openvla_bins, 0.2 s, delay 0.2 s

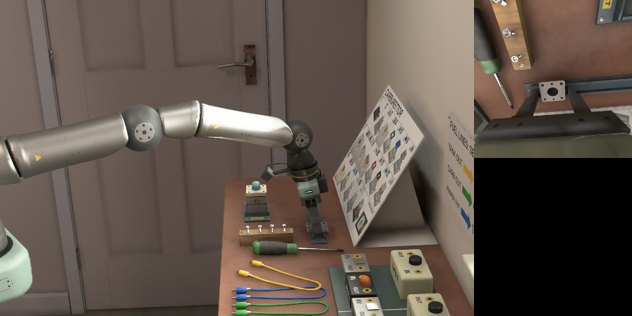R 188 153 1882, 24 91 35, 0 -36 93, 60. Base. Camera 845, -5 -93 -35

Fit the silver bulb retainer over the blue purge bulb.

128 128 128 128 128 128 138 128 128 128
